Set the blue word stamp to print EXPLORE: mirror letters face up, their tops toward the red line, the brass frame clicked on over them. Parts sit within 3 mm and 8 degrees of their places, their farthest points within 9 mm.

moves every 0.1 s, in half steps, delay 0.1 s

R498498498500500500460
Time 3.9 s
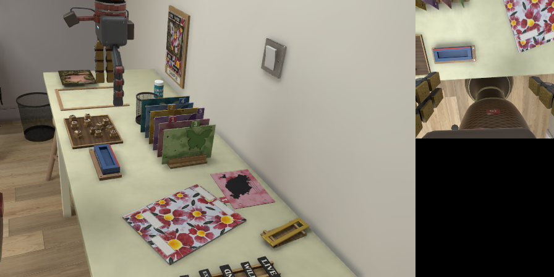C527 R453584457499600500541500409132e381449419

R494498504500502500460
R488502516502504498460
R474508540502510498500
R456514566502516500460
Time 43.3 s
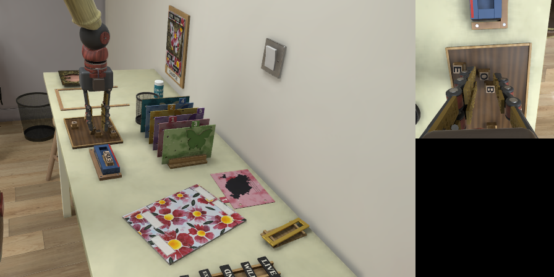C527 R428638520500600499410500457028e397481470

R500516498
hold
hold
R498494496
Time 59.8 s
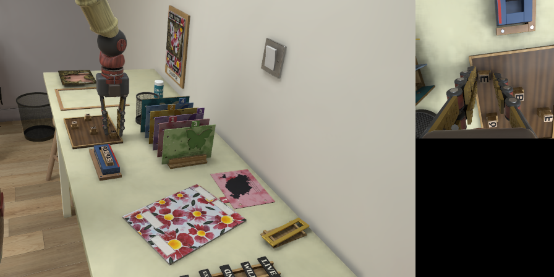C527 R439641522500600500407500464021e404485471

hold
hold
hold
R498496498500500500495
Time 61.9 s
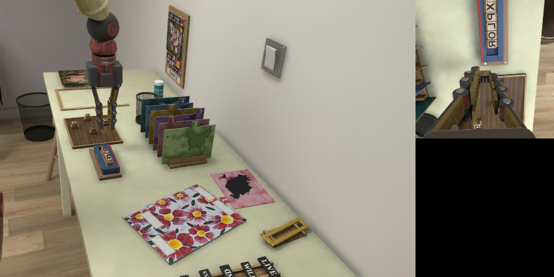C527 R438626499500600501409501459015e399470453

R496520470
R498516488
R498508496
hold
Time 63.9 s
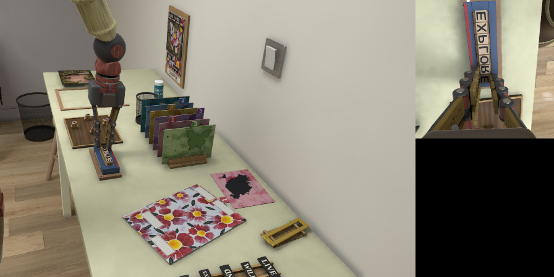C527 R438637494492600497409492460015e407477457

hold
R498498498500500500513
hold
hold
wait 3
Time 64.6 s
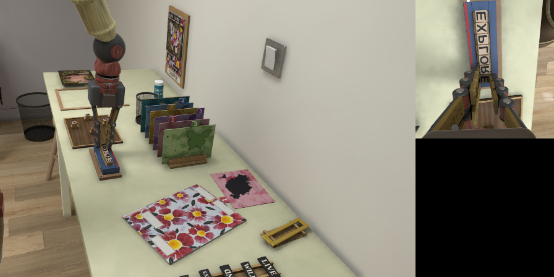C527 R438637494492600497409492459020e407477457

hold
hold
hold
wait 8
R500484498502500492521
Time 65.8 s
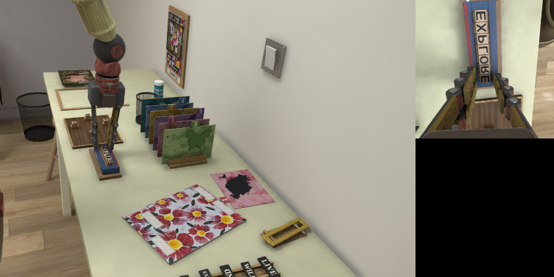C527 R438637494492600497409492459028e407477457

R502470494506498484500
R514458474506492486500
R530456450502486494500
R557462426500476500500
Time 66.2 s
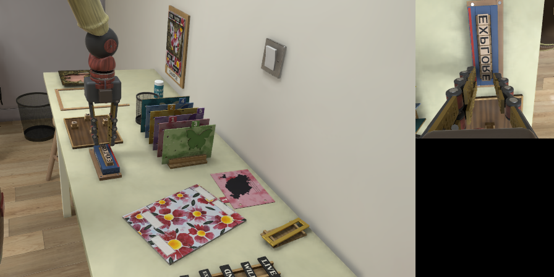C527 R440632491500600500410500456030e402471450

R575470409498468502500
R587478399498460500500
R593482401498456498500
R595486403498452498500
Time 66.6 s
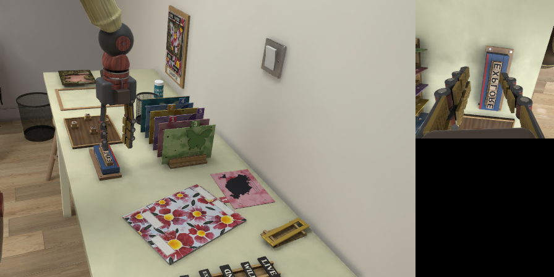C527 R456626473499600501423500436049e409469439

R599488409498450498500
R603490411498448498500
R607492415498446498500
R611494421498444498500
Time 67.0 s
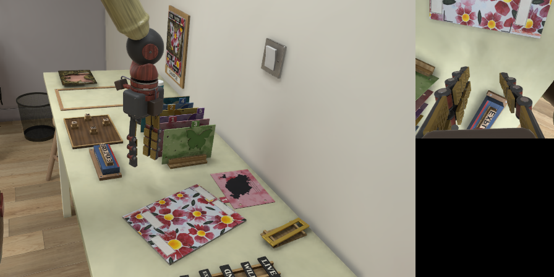C527 R477625455500600501451500413049e420472430

R613496425498444498500
R615498429498444498500
R618498433498442498500
R620500439498444498500
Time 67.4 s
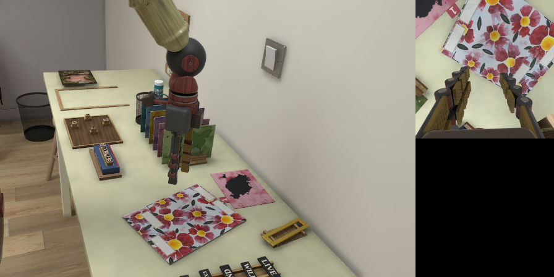C527 R501624441499600501488501401049e432479423

R622500443498446498500
R624504449498448498500
R626504453498450498500
R626508459500454498500
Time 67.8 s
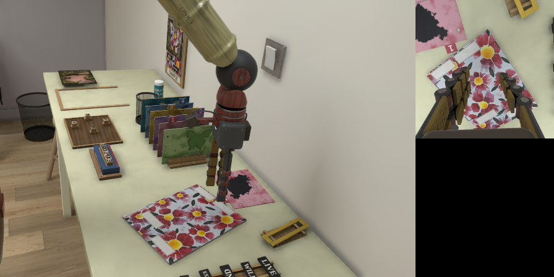C527 R527625430499600500527500404049e447492418

R626512465500458496500
R614516473500464496500
R600520483498470496500
R576524491498478496500
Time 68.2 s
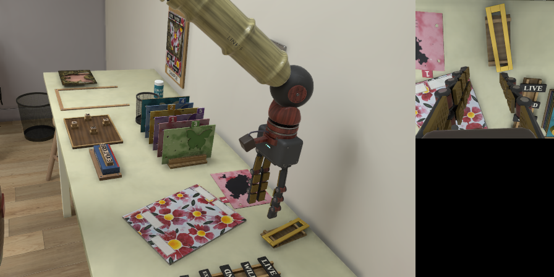C527 R552629423499600500553501415049e460512415

R554528498500486498500
R528524500500492498500
R508518502
hold
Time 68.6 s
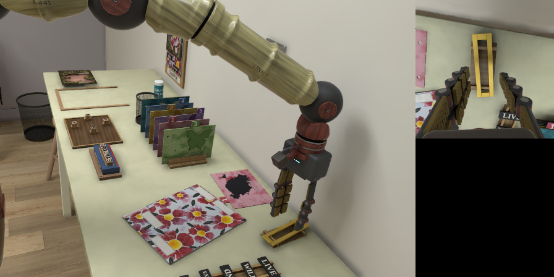C527 R562635422499600500561501421049e465524415

R496498504
hold
hold
hold
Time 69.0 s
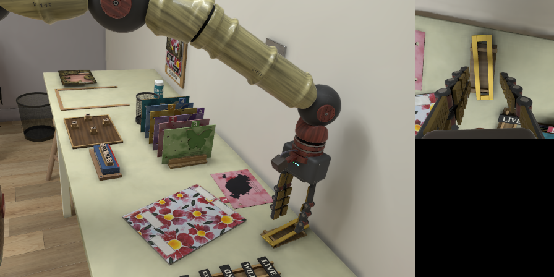C527 R562635422500600500561500421049e465524415

R496496500
hold
R494494502
hold
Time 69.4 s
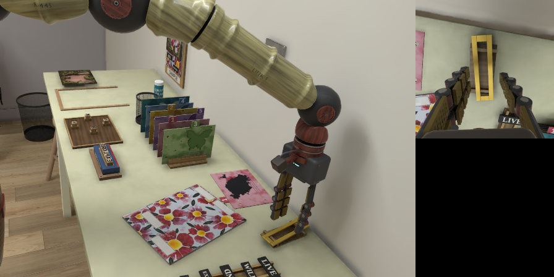C527 R562636422500600500561500421049e465523415

hold
hold
R498504502
R498512504
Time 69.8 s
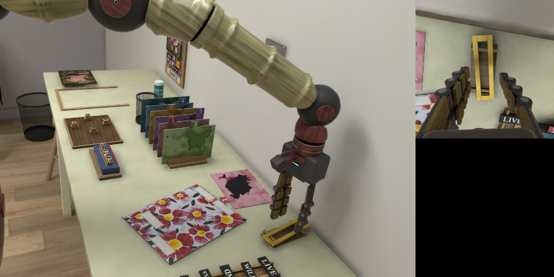C527 R562635422500600500561500421049e465524415

R498522504
R500524504502498498500
R500524502
R498516500
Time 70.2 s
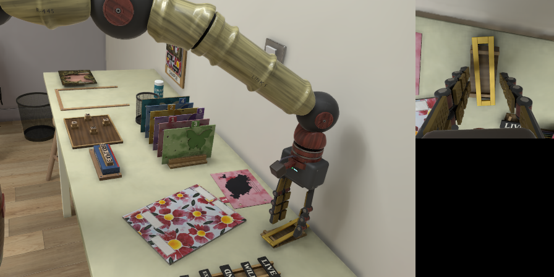C527 R562641423500600500561500421049e466528415

R496506500
hold
R496496502
hold
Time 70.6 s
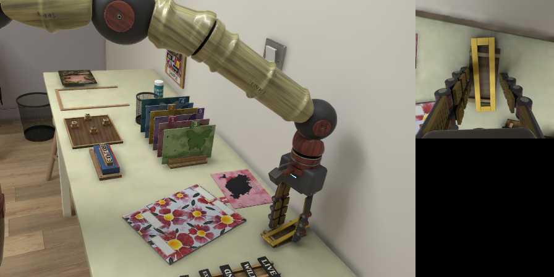C527 R562643423500600501561500421049e466528415

R496496502498500500481
hold
R496496500500500500500
hold
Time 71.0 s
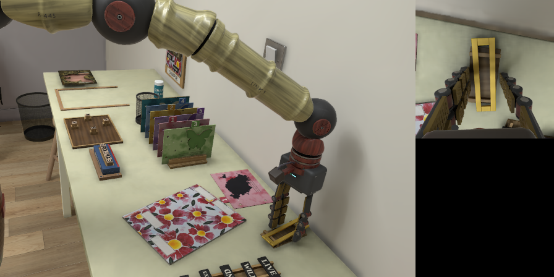C527 R562643423500600500562500421049e466529415

hold
hold
hold
hold
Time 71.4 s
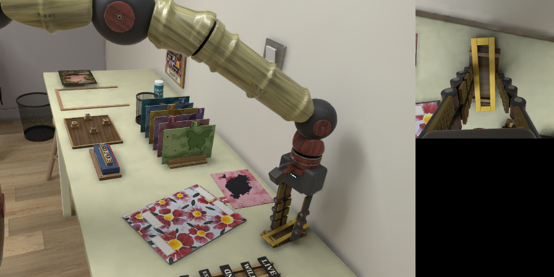C527 R563643423500600500561500421035e466529415

hold
R496496502500500500495
hold
hold
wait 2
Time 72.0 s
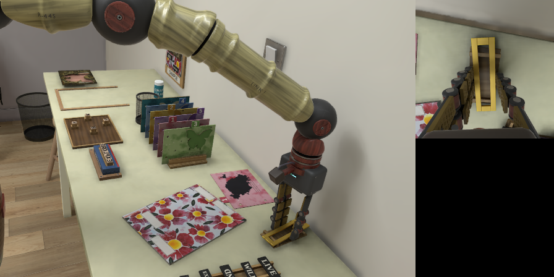C527 R563643423500600500561500421035e466529415

hold
R496482500
R492468500
R472452500500494500500
R446446502498488500500
R414450507498482500500
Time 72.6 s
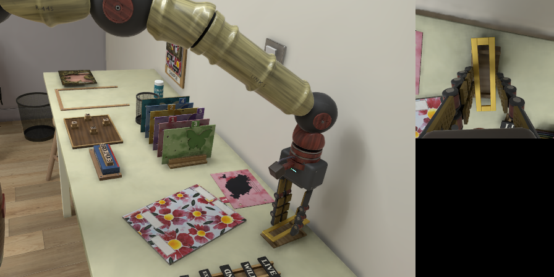C527 R559637423500600500564500423035e462518415

R392458513500476500500
R376470519500470502500
R368474525500466502500
R364478533500462504500
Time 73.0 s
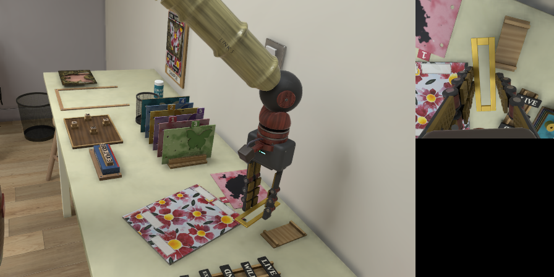C527 R537630425501600500577499436035e449495417

R364480541500458504500
R366484547500456502500
R368486553500456502500
R370486559500454502500
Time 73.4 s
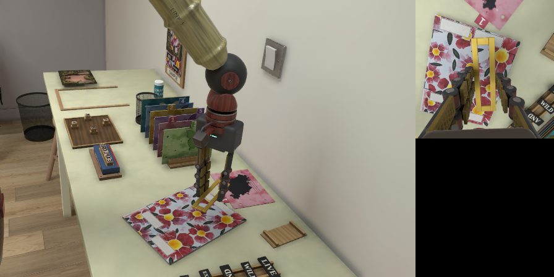C527 R509626433501600500592499461035e433480421

R374488563500454502500
R376492569500454502500
R379494575500454504500
R383494581500454504500
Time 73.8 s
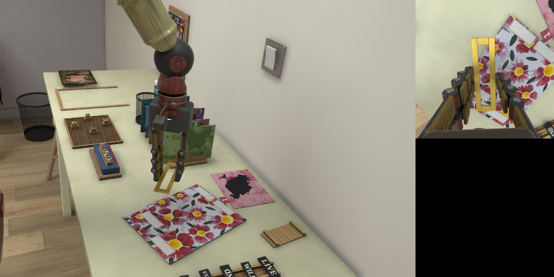C527 R484625446501600500600499493035e419472428

R387496585500456502500
R391500589500460502500
R395504593502462502500
R407508593502466502500
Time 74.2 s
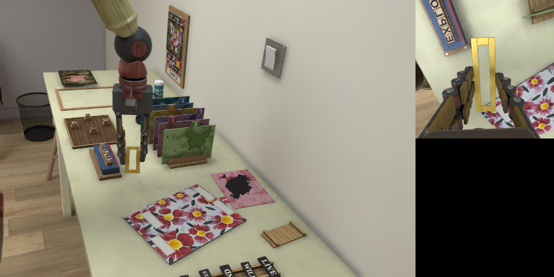C527 R460625464501600499597499522035e407468436

R419514587502472502500
R441520572502480502500
R458526556502486502500
R478528532504492502500
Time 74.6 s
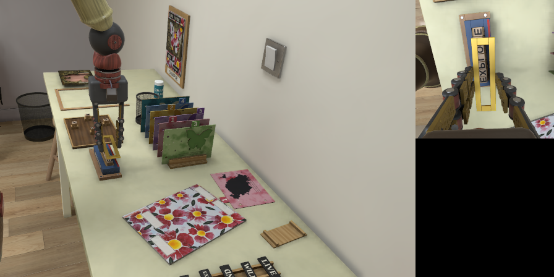C527 R445629480501600499592500540035e403470446

R492524512
R500514502502498500500
hold
R498498500
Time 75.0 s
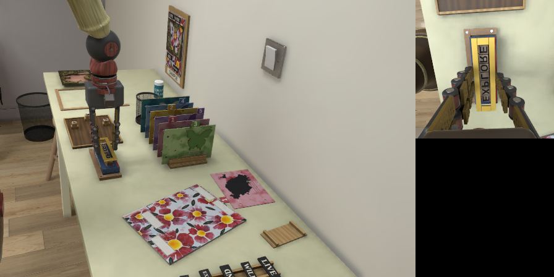C527 R443633483500600500590500543035e404472448

hold
hold
hold
hold
R504496496
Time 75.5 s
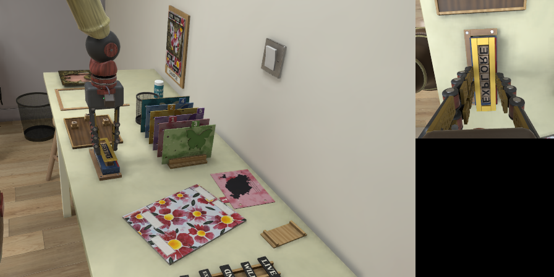C527 R443633483500600500590500543035e404472448

hold
hold
hold
R498500498
R496504498
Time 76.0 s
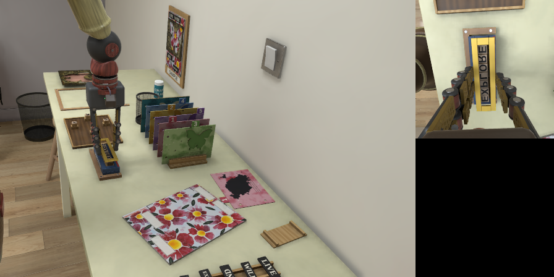C527 R443634483500600500590500543035e405472448

R498506498
R500504498
R500502498
R498504498
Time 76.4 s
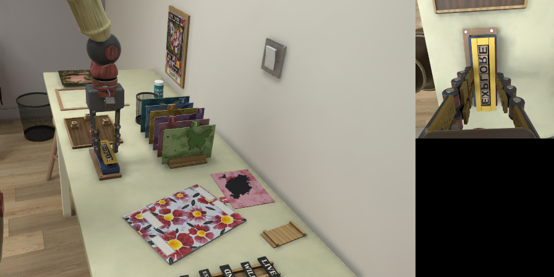C527 R443635483500600500590500543035e406474449

R498506498
R500508498
R500506498
R498504496
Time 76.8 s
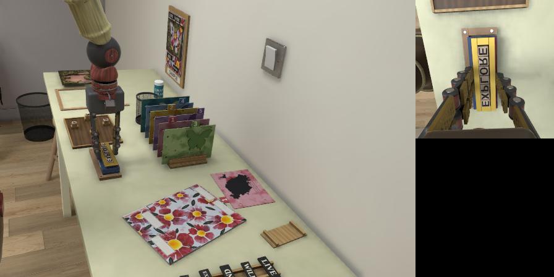C527 R443637483500600500590500543035e407475450

R498502496
hold
hold
R498496498
hold
